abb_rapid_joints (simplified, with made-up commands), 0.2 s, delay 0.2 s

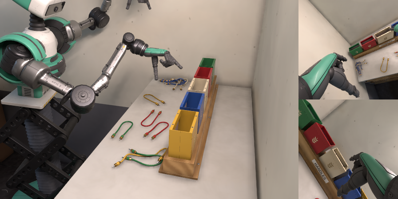R joints 64 12 -47 98 -2 -91 31, 627 -47 225, 43 -28 -86, 90 15 40, 72, tips 15 -12 123, 15 106 124, 6 43 75, -10 40 66, -21 39 60. L joints 108 57 -43 94 76 -114 29, 465 319 455, 0 0 -100, -100 0 0, 72, tips 15 12 123, 15 -106 124, 6 -44 74, -10 -40 66, -21 -39 60. Torso joints 248. Base. Camera 622 -1229 641, -6 90 -42, 100 7 -1
T_ROB_R: MoveAbsJ [63.7,11.9,-46.6,98.3,-2.0,-90.6,30.6], v10, fine, tool0;
T_ROB_R: g_MoveTo 71.7;
T_ROB_R: Set_thumb [15.1,-12.3,123.0];
T_ROB_R: Set_index [15.5,105.5,123.8];
T_ROB_R: Set_middle [6.0,43.2,74.7];
T_ROB_R: Set_ring [-10.0,40.2,66.3];
T_ROB_R: Set_little [-21.0,39.4,60.0];
T_ROB_L: MoveAbsJ [107.6,56.6,-43.5,94.3,76.4,-114.3,28.9], v10, fine, tool0;
T_ROB_L: g_MoveTo 71.9;
T_ROB_L: Set_thumb [15.1,12.3,123.0];
T_ROB_L: Set_index [15.5,-105.5,123.8];
T_ROB_L: Set_middle [6.1,-43.6,74.4];
T_ROB_L: Set_ring [-10.0,-40.4,66.2];
T_ROB_L: Set_little [-21.0,-39.4,60.0];
Set_torso [247.6];
Set_base [0.0,0.0,0.0];

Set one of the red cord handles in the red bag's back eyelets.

T_ROB_R: MoveAbsJ [59.2,9.6,-41.5,93.6,11.3,-98.6,41.3], v300, fine, tool0;
T_ROB_R: g_MoveTo 71.5;
T_ROB_R: Set_thumb [14.9,-12.0,123.1];
T_ROB_R: Set_index [15.4,105.6,124.0];
T_ROB_R: Set_middle [6.0,43.2,74.6];
T_ROB_R: Set_ring [-10.0,40.2,66.4];
T_ROB_R: Set_little [-21.1,39.1,60.2];
T_ROB_L: MoveAbsJ [107.7,56.6,-43.5,94.2,76.4,-114.4,28.9], v10, fine, tool0;
T_ROB_L: g_MoveTo 71.4;
T_ROB_L: Set_thumb [15.0,12.0,123.1];
T_ROB_L: Set_index [15.7,-105.7,124.2];
T_ROB_L: Set_middle [6.1,-43.6,74.2];
T_ROB_L: Set_ring [-10.1,-40.5,66.4];
T_ROB_L: Set_little [-21.5,-38.7,60.5];
